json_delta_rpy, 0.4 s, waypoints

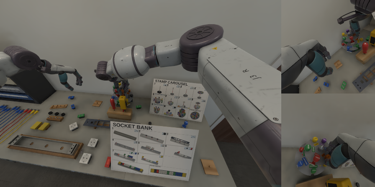R 764 145 982, 0 1 -100, 78 -63 -1, 16, tips 21 38 153, 34 74 155, 9 75 154. L 689 432 1084, 0 0 -100, -94 33 0, 36, tips 21 -30 153, 34 -86 155, 9 -86 155. Base. Head 0 42. Camera 195 0 1458, 74 0 -67, 0 -100 0

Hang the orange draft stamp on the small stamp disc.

{"right": {"position": {"x": -0.2, "y": -0.2, "z": 0.2}, "grip": 0.17, "thumb": {"thumb_x": -0.2, "thumb_y": -3.0, "thumb_z": 0.1}, "index": {"index_x": 0.2, "index_y": 2.8, "index_z": 0.1}, "middle": {"middle_x": 0.0, "middle_y": 2.0, "middle_z": 0.0}}, "left": {"position": {"x": -0.2, "y": -0.1, "z": 0.1}, "thumb": {"thumb_x": 0.2, "thumb_y": 0.1, "thumb_z": 0.0}, "index": {"index_x": -0.6, "index_y": -0.7, "index_z": -0.3}, "middle": {"middle_x": 0.0, "middle_y": 0.6, "middle_z": 0.0}}, "base": {"forward": -0.1, "left": 0.2, "turn_left": 0.0}}
